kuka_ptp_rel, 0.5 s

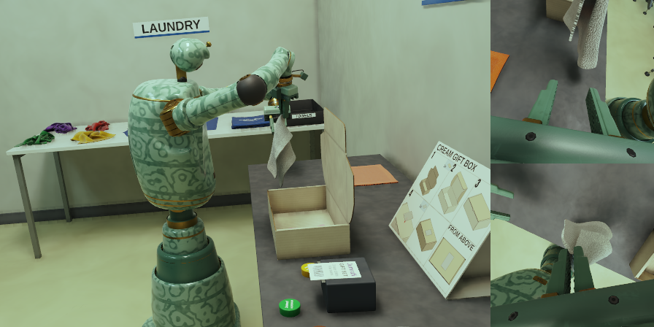R joints 118 36 -87 103 149 -106 69, 441 -96 315, 0 25 -97, 55 -81 -21, 6. L joints 87 54 -79 115 132 -63 -22, 434 85 213, -2 -76 -65, -100 1 1, 39. Torso joints 337. Base. Camera 269 -1857 638, 1 96 -27, 100 -3 -8

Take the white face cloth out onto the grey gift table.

R: PTP_REL {A1 -1.91, A2 -0.24, A3 2.46, A4 -0.43, A5 0.32, A6 -2.42, A7 -8.99}
R: GRIP(7.6)
L: PTP_REL {A1 -0.42, A2 -2.43, A3 -0.10, A4 1.38, A5 -3.35, A6 3.23, A7 2.58}
L: GRIP(35.3)
